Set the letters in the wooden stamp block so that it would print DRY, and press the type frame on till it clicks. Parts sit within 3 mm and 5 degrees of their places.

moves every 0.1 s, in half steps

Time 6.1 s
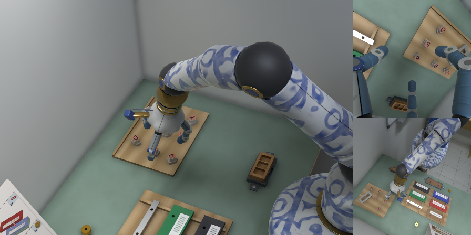C546 R478780506478595520547493588090t500446647i546527647m454526647e530672438

R490462592490574538500
R494462586492568534500
R500464578492560530500
R504468566492550528500
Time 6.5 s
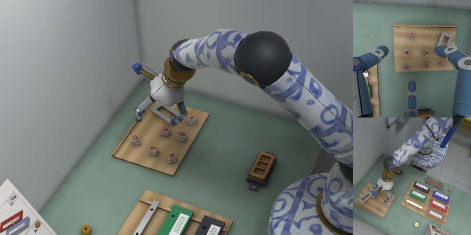C546 R477772524466590527582514555090t500446647i546527647m454526647e531672445

R506472558494540524500
R506478548496532518500
R502488526498518510500
R500496508500506504500
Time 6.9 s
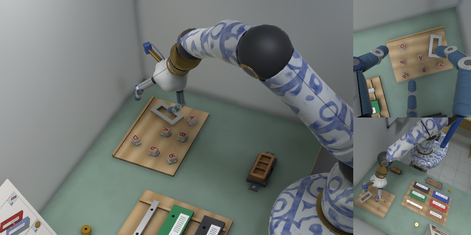C546 R478768532462587532589525538090t500446647i546527647m454526647e532671449

hold
hold
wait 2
R500498498
hold
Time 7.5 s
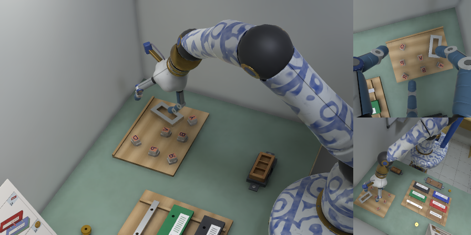C546 R478768532462587532589525538090t500446647i546527647m454526647e532671449

hold
hold
R492512502502484488500t500505500i495497500m505497500
R484524502504468478500t500511500i491495500m509495500
R476536502504460474500t500512500i490494500m510494500
